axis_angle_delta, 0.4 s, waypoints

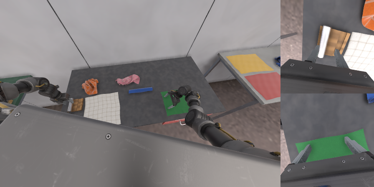R 527 -156 829, -15 40 -91, 94 34 0, 110. L 315 691 881, 1 0 -100, 38 -93 0, 49. Base. Head 12 60. Camera 115 14 1622, 49 10 -87, 21 -98 0

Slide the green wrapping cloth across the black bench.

right position: 0.0 0.0 -0.3; rotation: -0.01 -0.94 -0.33 0.1
left position: -0.3 1.8 -0.2; rotation: 0.07 1.00 -0.05 0.9
base: 0.0 0.0 0.0
